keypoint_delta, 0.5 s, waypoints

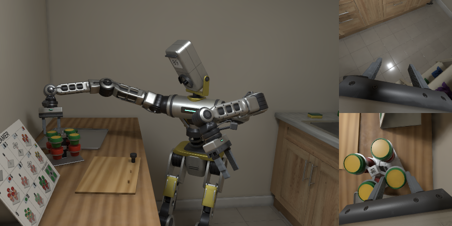R -571 469 1391, 11 94 -32, -94 0 -33, 54. L 230 428 927, 49 81 -32, -55 0 -83, 72. Base. Camera 607, 1 24 97, 100 -4 0

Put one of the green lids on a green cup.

R500500500519500507481500493 L500500500 B500500500
